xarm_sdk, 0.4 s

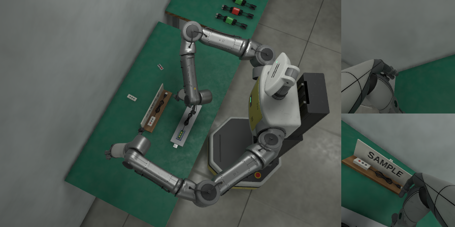R 494 -92 82, 3 -4 -100, 86 -51 4, 26, tips 15 21 122, 17 80 124, 7 47 80, -11 43 71. L 775 276 298, 0 0 -100, -100 0 0, 104, tips 9 10 133, 25 -112 135, 6 -113 135, -11 -113 131. Camera 505 637 1780, 3 -36 -93, -100 -4 -1
right.set_servo_cartesian([493.8, -91.7, 82.4, 177.6, 1.0, 59.5])
right.set_gripper_position(217)
right.move_thumb(14.9, 21.1, 122.1)
right.move_index(16.5, 80.2, 124.0)
right.move_middle(7.1, 47.3, 79.9)
right.move_ring(-10.7, 43.2, 70.9)
left.set_servo_cartesian([774.9, 276.2, 297.5, 179.9, 0.0, -90.0])
left.set_gripper_position(850)
left.move_thumb(8.8, 9.9, 133.1)
left.move_index(24.9, -112.5, 134.8)
left.move_middle(6.5, -112.6, 135.3)
left.move_ring(-11.4, -113.2, 131.3)

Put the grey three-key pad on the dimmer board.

right.set_servo_cartesian([546.8, -199.5, 82.5, 177.4, 0.5, 51.2])
right.set_gripper_position(215)
right.move_thumb(14.2, 20.2, 122.1)
right.move_index(16.4, 80.3, 123.9)
right.move_middle(7.1, 47.4, 80.1)
right.move_ring(-10.8, 43.2, 70.6)
left.set_servo_cartesian([774.5, 276.6, 297.8, 179.9, 0.0, -90.0])
